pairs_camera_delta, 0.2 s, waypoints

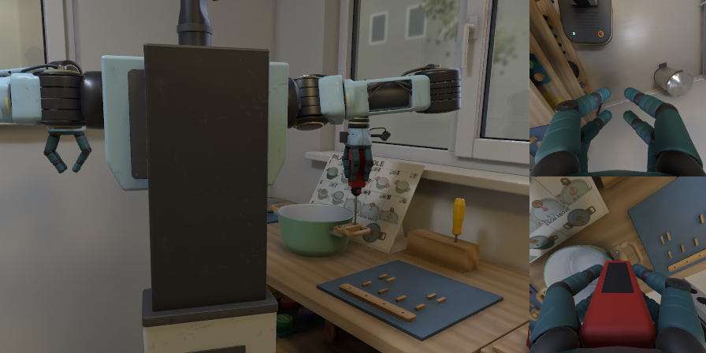R 262 -5 1233, -2 99 16, 11 16 -98, 35, tips 19 -26 130, 19 26 130, -19 25 131, -19 -25 130. L -484 -26 1071, -1 99 17, -96 3 -26, 16, tips 19 16 131, 19 -16 131, -19 -16 131, -19 16 131. Base. Camera 446, 1 -99 -16

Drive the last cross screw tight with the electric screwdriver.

R: position x=+0 y=+1 z=+0 rotation rx=+0.0 ry=+0.1 rz=+0.1 grip=-14 thumb thumb_x=+0 thumb_y=+23 thumb_z=-8 index index_x=+2 index_y=-35 index_z=-16 middle middle_x=+2 middle_y=-34 middle_z=-16 ring ring_x=+2 ring_y=+35 ring_z=-18 | L: position x=+1 y=+0 z=+0 rotation rx=+0.1 ry=+0.0 rz=+0.0 grip=-1 thumb thumb_x=+0 thumb_y=+1 thumb_z=+1 index index_x=+0 index_y=+0 index_z=+0 middle middle_x=+0 middle_y=+0 middle_z=+0 ring ring_x=+0 ring_y=-1 ring_z=-1 | base forward=+0 left=+0 turn_left=+0.1
